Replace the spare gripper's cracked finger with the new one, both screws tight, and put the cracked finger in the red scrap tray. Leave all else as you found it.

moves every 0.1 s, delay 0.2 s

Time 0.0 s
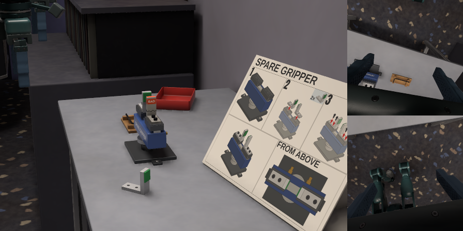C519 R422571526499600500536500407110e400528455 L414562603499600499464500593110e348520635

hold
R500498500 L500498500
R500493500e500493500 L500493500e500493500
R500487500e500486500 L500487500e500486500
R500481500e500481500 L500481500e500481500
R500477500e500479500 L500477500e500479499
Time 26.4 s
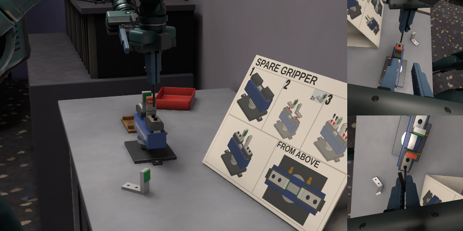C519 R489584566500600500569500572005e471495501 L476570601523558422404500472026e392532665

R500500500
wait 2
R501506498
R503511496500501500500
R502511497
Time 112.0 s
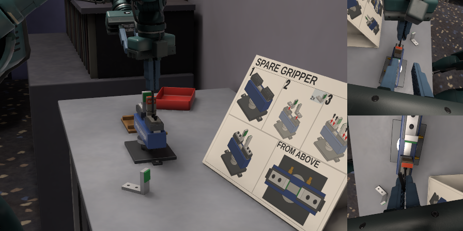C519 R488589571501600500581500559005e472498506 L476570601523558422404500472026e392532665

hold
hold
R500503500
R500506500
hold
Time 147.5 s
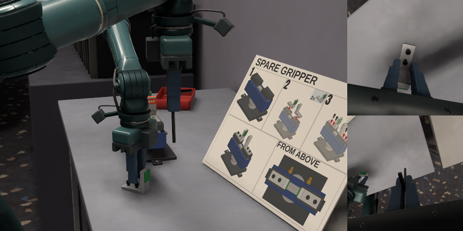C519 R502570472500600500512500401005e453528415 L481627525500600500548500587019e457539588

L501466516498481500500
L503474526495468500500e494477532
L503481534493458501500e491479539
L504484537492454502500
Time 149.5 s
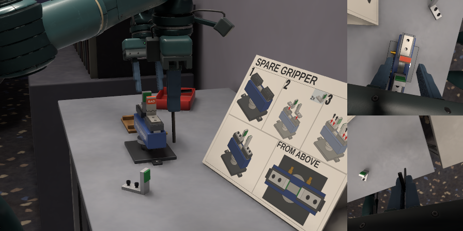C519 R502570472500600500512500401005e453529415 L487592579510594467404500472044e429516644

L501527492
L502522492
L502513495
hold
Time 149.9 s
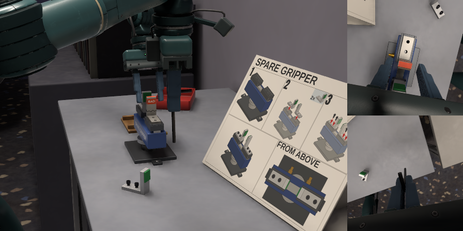C519 R502570472500600500512500401005e453529415 L487600577509594467404500472044e432519642

L500500500
L499500500500500500460
L500500500500500500460
L500500500500500500461
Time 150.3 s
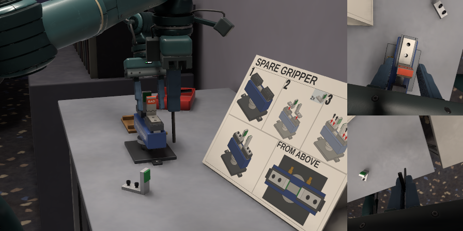C519 R502570472500600500512500401005e453529415 L487603575509594467404500472044e434521641

hold
L499500500
hold
hold
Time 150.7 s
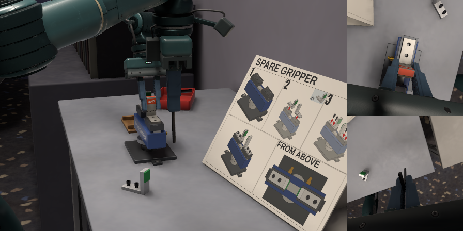C519 R502570472500600500512500401005e453529415 L488603575510594467404500472024e434521641

hold
L499496500
L499492500
L499484500
L500477500
L501466500e493483500
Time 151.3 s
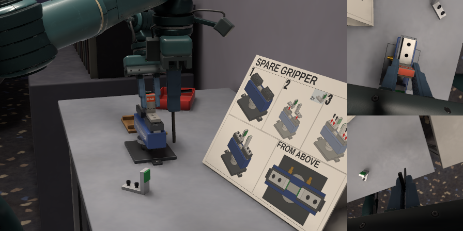C519 R502570472500600500512500401005e453529415 L487601575509594467404500472023e433520642

L501458503500499500500e490479501
L501463515501493502500
L503475530503485504500
L505495545504478505500
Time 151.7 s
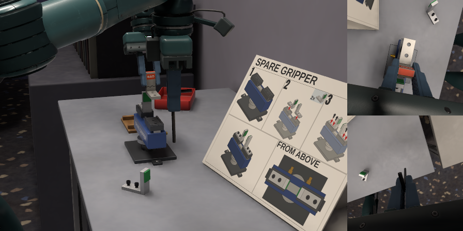C519 R502570472500600500512500401005e453528415 L487587576510594467404500472023e430513642

L506511554504473505500
L506518557504471505500
L507519558505470504500
L506519557505470503500e488513513
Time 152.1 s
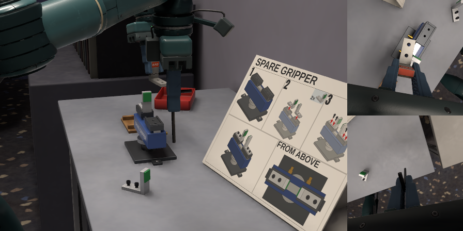C519 R502570472500600500512500401005e453528415 L490585597512596477421495439023e422511647

L506518558504470502500e488520515
L506518558504470501500e489522514
L507518558504470500500e491518511
L507518557503471499500
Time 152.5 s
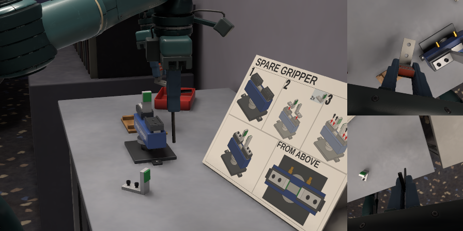C519 R502570472500600500512500401005e453529415 L492593623515598490457497410023e417517653

L506518557503471498500e494516507
L506518558503470497500e496518506
L506518558503470496500e499513503
L507517557503471495500
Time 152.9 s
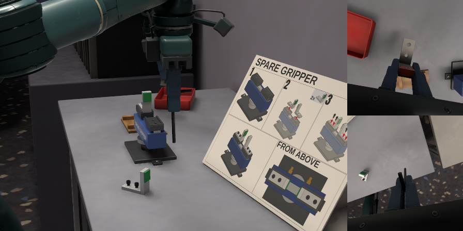C519 R502570472500600500512500401005e453529415 L494602649518598502502502400023e414524657

L507518557503470494500
L506518557502470493500
L506517554502473493500
L505513544501478494500
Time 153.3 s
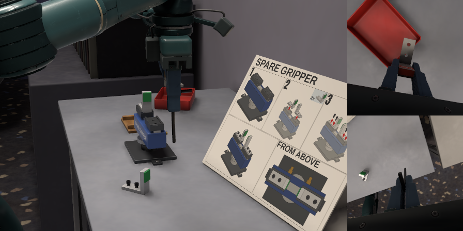C519 R502570472500600500512500401005e453529415 L497610675521596516547504412023e415530658

L505509531501484495500
L503504516501492497500
L502501504
hold
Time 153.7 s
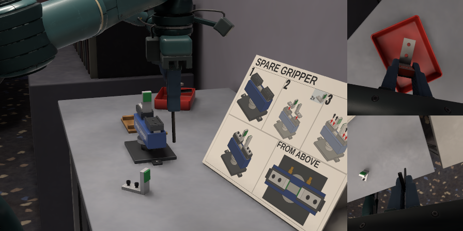C519 R502570472500600500512500401005e453529415 L498615692523594524572500430023e419537656

hold
hold
hold
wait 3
L500505495
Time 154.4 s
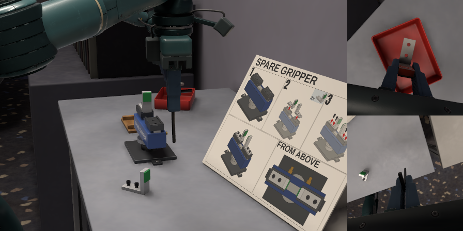C519 R502570472500600500512500401005e453529415 L499615692523594524572500430023e420538655

L499512491
L499521493
L500527496
L500524498
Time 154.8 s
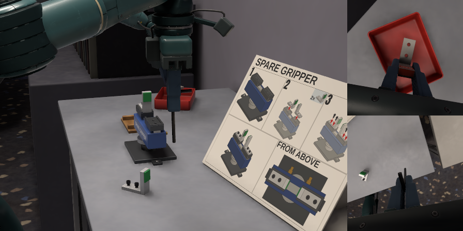C519 R502570472500600500512500401005e453529415 L499618690523594524572500430023e420538655

L500516500
L500507500
hold
hold
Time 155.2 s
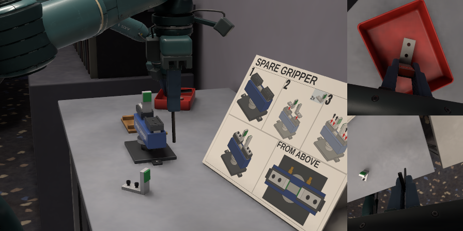C519 R502570472500600500512500401005e453529415 L499628689523594524572500430023e422544654

hold
L500500500
L500501500
L500502500
L500502500
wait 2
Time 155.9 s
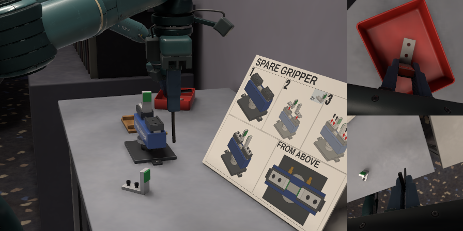C519 R502570472500600500512500401005e453529415 L499628689523594524572500430023e422544654

L500502500500500500521
hold
hold
hold
hold
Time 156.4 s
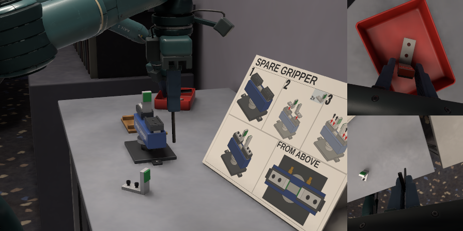C519 R502570472500600500512500401005e453529415 L499629689523594524572500430040e422545654

hold
L500495500
L499485499
L498471498
L497460497
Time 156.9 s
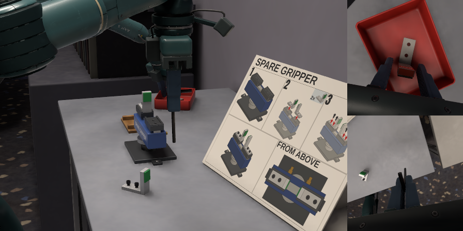C519 R502570472500600500512500401005e453529415 L499628689523594524572500430044e422544654

L495454495
L494454492
L490463481502509503500
L483479463505527508500
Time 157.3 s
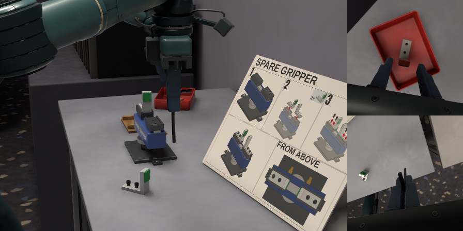C519 R502570472500600500512500401005e453529415 L498614688524594525572500430044e416535657

L477492451507539512500
L475500447507541513500
L475503445507541513500e487502505
L475503444506542512500
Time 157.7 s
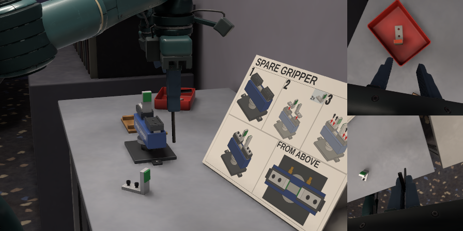C519 R502570472500600500512500401005e453529415 L490601673522595523543511410044e407527661

L475503444506542511500
L476502445505541511500
L475503444505542511500
L476503445505542510500e510492495
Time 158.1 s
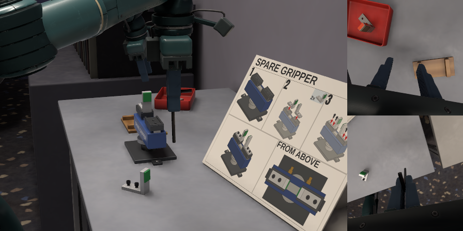C519 R502570472500600500512500401005e454529415 L479601649519596520479523405044e402527662

L476503444504542510500e515490493
L476503443504542510500
L480503442504543510500
L485503441503544509500
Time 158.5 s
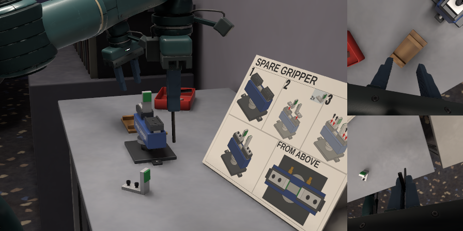C519 R502570472500600500512500401005e454529415 L469602624516597516424522439044e406524660

L490503440502545509500e540491474
L496502441502545509500
L502502440502546508500
L508502440501546507500
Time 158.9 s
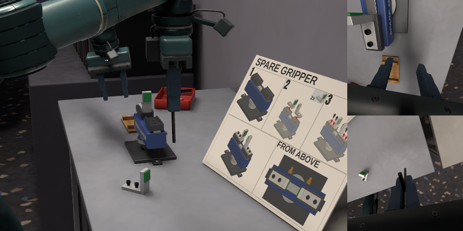C519 R502570472500600500512500401005e454529415 L462603599511599512401511502044e421520652

L514502442501544506500
L518502443500543505500e534505454
L521502444500543505500
L523502445500543505500
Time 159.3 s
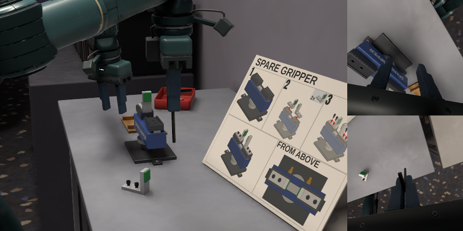C519 R502570472500600500512500401005e454529415 L465604572507599508425500566044e440521633

L523502446499542504500
L524501445499543503500
L524502446499543503500
L523504446498543503500
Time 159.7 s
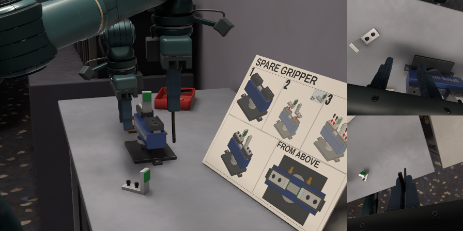C519 R502570472500600500512500401005e454529415 L475605548503600504482496598044e452526613

L519511457498535502500
L512522476499520500500
L506526491499508499500
L502522498
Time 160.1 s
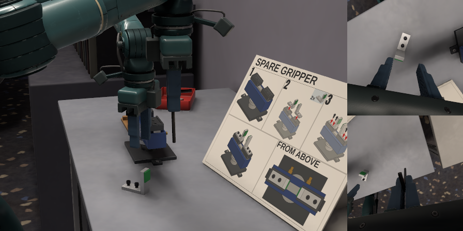C519 R502570472500600500512500401005e454529415 L484607527500600501538499593044e456534591

L501514501
L501506501
hold
hold
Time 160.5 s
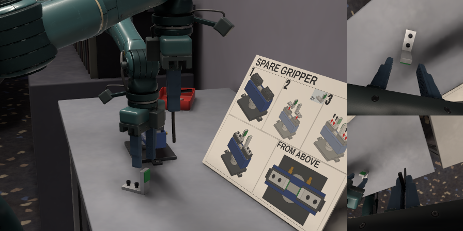C519 R502570472500600500512500401005e453529415 L486617522500600500549500587044e457540588

hold
hold
hold
L500499501
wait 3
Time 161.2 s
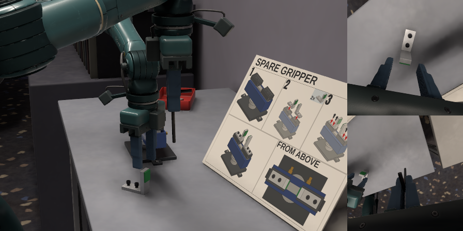C519 R502570472500600500512500401005e453529415 L486617523500600500549500587044e457540588

L500511500
L501521500
L501524500
L500521500
L500512500
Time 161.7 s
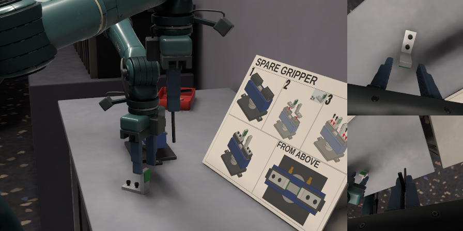C519 R502570472500600500512500401005e453529415 L486620523500600500549500587044e457543587

hold
L500500500
L500500500500500500460
L500500500500500500460
